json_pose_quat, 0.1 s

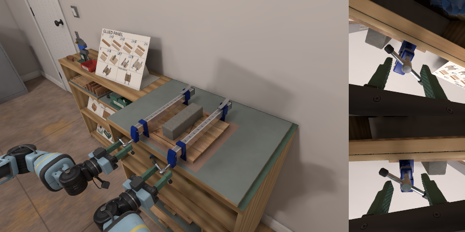R 657 -96 41, 100 1 0, -1 98 -19, 53. L 651 102 43, 100 0 0, 0 98 -20, 53. Base. Camera 387 -445 612, 56 56 -61, 67 -74 -6
{"right": {"position": [0.657, -0.096, 0.041], "rotation": [0.704, -0.073, 0.704, -0.066], "gripper": 0.053}, "left": {"position": [0.651, 0.102, 0.043], "rotation": [0.703, -0.071, 0.704, -0.073], "gripper": 0.053}, "base": [0.000, 0.000, 0.000]}

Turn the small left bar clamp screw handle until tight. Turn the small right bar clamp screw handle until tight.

{"right": {"position": [0.662, -0.097, 0.043], "rotation": [0.696, 0.111, 0.699, 0.118]}, "left": {"position": [0.655, 0.102, 0.043], "rotation": [0.695, 0.112, 0.701, 0.111]}}
